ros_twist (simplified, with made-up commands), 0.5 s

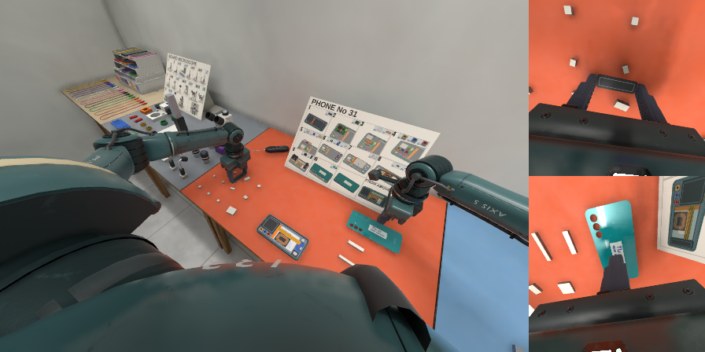R 510 -149 72, 0 0 -100, 99 -11 0, 0. L 499 377 12, 1 1 -100, 96 -27 0, 62. Base. Head 28 47. Camera 99 38 559, 60 32 -73, 47 -88 0

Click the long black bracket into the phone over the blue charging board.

right_twist: {linear: {x: 0.000, y: 0.000, z: 0.000}, angular: {x: 0.00, y: 0.00, z: 0.00}}
right_gripper: {position: 0.000}
left_twist: {linear: {x: -0.015, y: -0.032, z: 0.054}, angular: {x: 0.00, y: 0.00, z: 0.00}}
left_gripper: {position: 0.057}
cmd_vel: {linear: {x: 0.000, y: 0.000}, angular: {z: 0.000}}
head: {pan: 0.00, tilt: 0.00}
